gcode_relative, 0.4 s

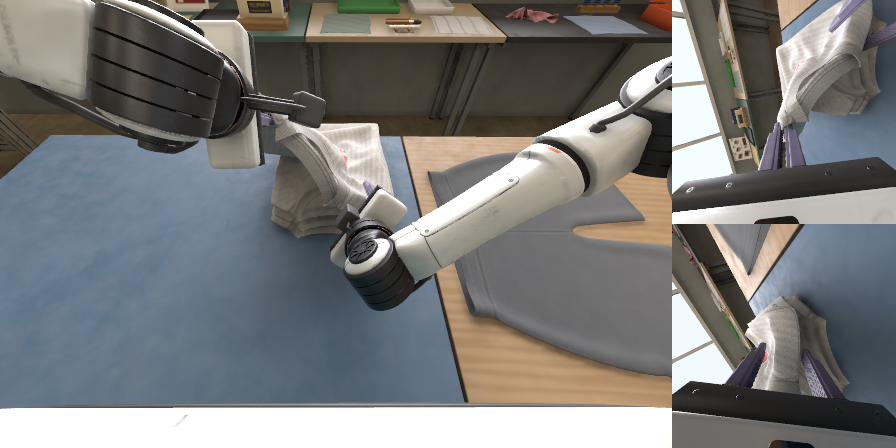R 496 -44 93, 86 1 -51, -42 56 -71, 66. L 524 109 266, 83 1 -56, -56 -1 -83, 6. Base. Head 0 53. Camera 144 0 484, 60 0 -80, 0 -100 0

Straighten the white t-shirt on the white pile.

T1 G91 G1 X-3.8 Y5.0 Z4.6 A0.0 B-0.1 C-0.1 S15.5
T2 G91 G1 X0.0 Y0.0 Z0.0 A0.0 B0.0 C0.0 S5.6
